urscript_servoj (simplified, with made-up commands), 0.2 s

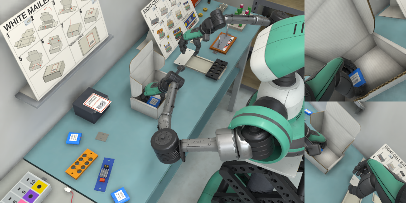R joints 65 67 -47 126 62 -82 44, 478 -217 1013, -1 0 -100, 99 13 -1, 37, tips 15 21 124, 21 72 125, 4 73 125, -13 73 121, -27 75 109. L joints 77 27 -84 99 37 -80 76, 536 8 869, -1 0 -100, -100 -1 1, 52, tips 16 -12 125, 21 -79 126, 4 -79 125, -12 -79 122, -28 -74 110. Torso joints 246. Base. Camera 10 925 2062, 33 -57 -75, -87 -50 -1
right: servoj([1.1344, 1.1665, -0.8162, 2.1988, 1.0788, -1.4249, 0.7702])
right: rq_move(157)
right: set_thumb([0.015, 0.021, 0.124])
right: set_index([0.021, 0.072, 0.125])
right: set_middle([0.004, 0.073, 0.125])
right: set_ring([-0.013, 0.073, 0.121])
right: set_little([-0.027, 0.075, 0.109])
left: servoj([1.3498, 0.4635, -1.4694, 1.7363, 0.6428, -1.3880, 1.3235])
left: rq_move(118)
left: set_thumb([0.016, -0.012, 0.125])
left: set_index([0.021, -0.079, 0.126])
left: set_middle([0.004, -0.079, 0.125])
left: set_ring([-0.012, -0.079, 0.122])
left: set_little([-0.028, -0.074, 0.110])
set_torso([0.246])
set_base([0.000, 0.000, 0.0000])

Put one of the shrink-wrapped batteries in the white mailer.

right: rq_move(156)
right: set_ring([-0.013, 0.074, 0.122])
right: set_little([-0.027, 0.076, 0.109])
left: rq_move(111)
left: set_thumb([0.016, -0.011, 0.125])
left: set_index([0.021, -0.081, 0.126])
left: set_middle([0.004, -0.082, 0.125])
left: set_ring([-0.012, -0.082, 0.121])
left: set_little([-0.028, -0.077, 0.110])
set_base([0.000, 0.000, -0.0001])
